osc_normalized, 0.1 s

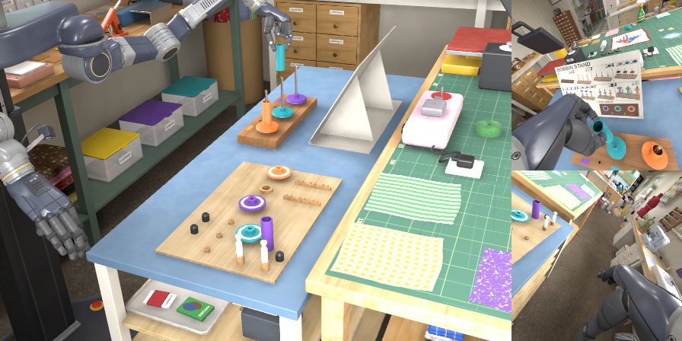R 457 -257 173, 0 0 -100, 100 0 0, 96, tips 15 -12 123, 21 106 124, 4 106 125, -13 107 122, -28 104 102. L 390 706 263, 16 -22 -96, -80 -60 1, 10, tips 16 -30 124, 16 -65 125, 6 -45 62, -10 -42 56, -22 -42 51. Base. Camera 1282 -827 808, -48 73 -48, 85 53 -5

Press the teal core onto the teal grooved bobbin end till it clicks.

[0.000, 0.000, 0.000, 0.000, 0.000, 0.000, -1.00, 0.000, 0.000, 0.000, 0.000, 0.000, 0.000, 0.000, 0.000, 0.000, 0.000, 0.000, 0.000, 0.000, 0.000, 0.000, -0.002, 0.005, -0.014, 0.000, 0.000, 0.000, 1.00, 0.000, 0.000, 0.000, 0.000, 0.000, 0.000, 0.000, 0.000, 0.000, 0.000, 0.000, 0.000, 0.000, 0.000, 0.000, 0.000, 0.000, 0.000]
